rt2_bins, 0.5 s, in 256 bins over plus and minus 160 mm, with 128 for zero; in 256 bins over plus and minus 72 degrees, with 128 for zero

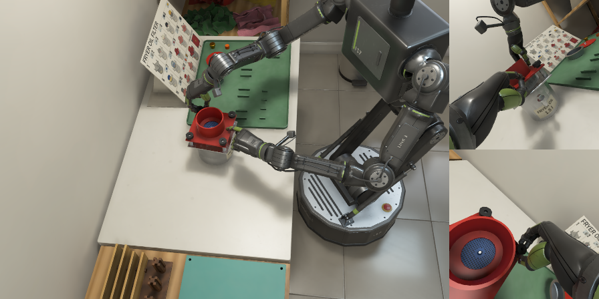R 623 -231 924, 0 1 -100, 92 -40 -1, 19, tips 13 29 124, 24 64 125, 6 62 124, -9 40 62, -21 39 56. L 550 -51 875, 29 -51 -81, -40 70 -58, 0, tips 33 -78 95, 29 -110 121, 5 -40 64, -10 -38 58, -22 -37 55. Base. Camera 823 773 2087, -15 -55 -82, -92 38 -9

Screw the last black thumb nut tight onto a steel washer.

0 128 129 128 128 128 158 185 127 117 131 129 137 130 128 135 130 128 128 129 128 128 129 128 128 128 128 128 128 255 128 128 128 128 128 128 128 128 128 128 128 128 128 128 128 128 128 128
